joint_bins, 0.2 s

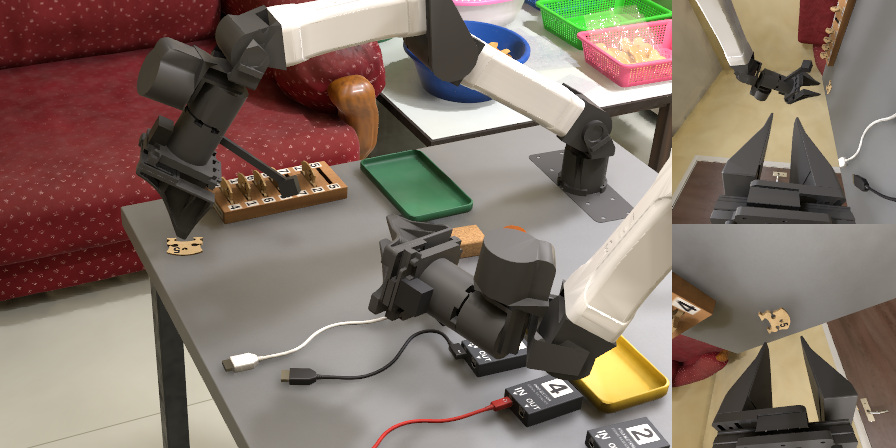R joints 0 58 39 54 97 13, 635 -311 43, 48 -12 -87, 25 97 0, 42. L joints 28 36 117 -69 53 83, 459 -65 141, 43 -90 9, 21 1 -98, 28. Camera 890 871 797, -31 -79 -53, -94 35 2

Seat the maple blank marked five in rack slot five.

128 128 135 121 128 128 143 128 128 128 128 128 128 96
